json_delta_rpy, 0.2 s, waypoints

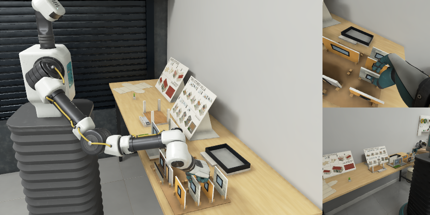R 595 -371 103, -5 31 -95, 97 22 2, 19, tips 15 30 124, 24 64 125, 7 65 125, -10 40 66, -22 39 60. Base. Camera 379 -1262 788, 8 92 -38, 100 -9 0

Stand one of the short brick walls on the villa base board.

{"arm": {"position": {"x": 0.0, "y": 0.4, "z": -1.1}, "rotation": {"roll": -0.1, "pitch": -0.1, "yaw": 0.0}, "grip": 0.13, "thumb": {"thumb_x": 0.0, "thumb_y": 4.0, "thumb_z": 0.0}, "index": {"index_x": 0.0, "index_y": -4.0, "index_z": 0.0}, "middle": {"middle_x": 0.0, "middle_y": -4.0, "middle_z": 0.0}, "ring": {"ring_x": 0.0, "ring_y": 0.0, "ring_z": -0.3}, "little": {"little_x": 0.2, "little_y": -0.1, "little_z": 0.0}}, "base": {"forward": 0.0, "left": 0.2, "turn_left": 0.0}}
